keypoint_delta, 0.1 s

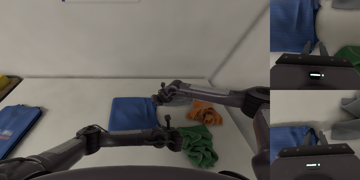R 159 648 432, -6 90 42, 100 7 0, 30. L 158 648 235, -5 81 58, 100 7 0, 30. Base. Head 0 50. Camera 1480, 0 77 64, 100 0 0

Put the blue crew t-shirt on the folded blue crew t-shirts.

R499486500503501501503499501 L500486501502500498502501498 B500500500
